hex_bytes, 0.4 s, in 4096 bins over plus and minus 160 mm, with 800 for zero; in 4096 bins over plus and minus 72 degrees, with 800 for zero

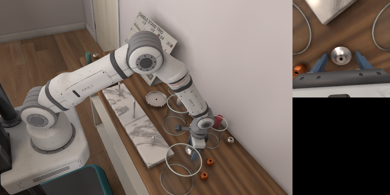R 257 851 543, 0 100 0, -1 0 100, 78. Base. Camera 865, 4 70 71, 100 -6 0

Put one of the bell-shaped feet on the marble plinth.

80080080080080080084A800800800
